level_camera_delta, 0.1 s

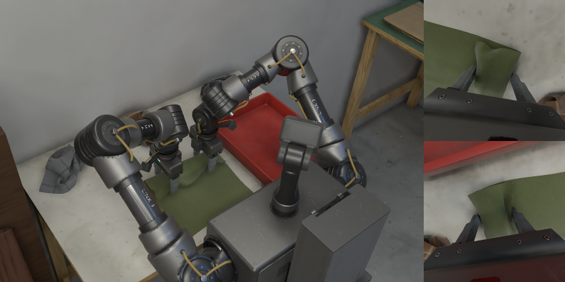R 14 1193 1160, -4 100 6, 60 7 -80, 68. L -101 1193 1072, -4 100 6, -60 -7 80, 77. Base. Camera 1212, 2 69 72, 100 -3 0

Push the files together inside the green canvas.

R499502501491500494499 L499502501491500493499 B500500500
